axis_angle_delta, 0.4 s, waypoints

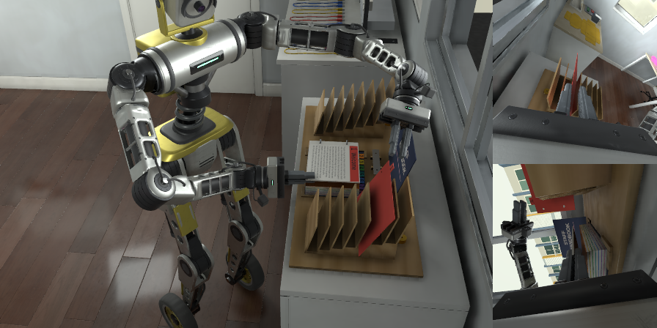R 424 83 942, 70 71 -1, 6 -7 -100, 3. L 645 142 1114, 40 -74 -54, -74 -61 28, 14. Base. Camera 1175 -778 1894, -60 51 -62, 67 74 -5

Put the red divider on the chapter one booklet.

right position: 0.0 0.0 0.0; rotation: -0.82 -0.44 0.36 0.2; gripper: 0.0
left position: -1.6 -1.4 -6.1; rotation: -0.65 0.76 0.00 10.9
base: 0.0 0.0 0.0
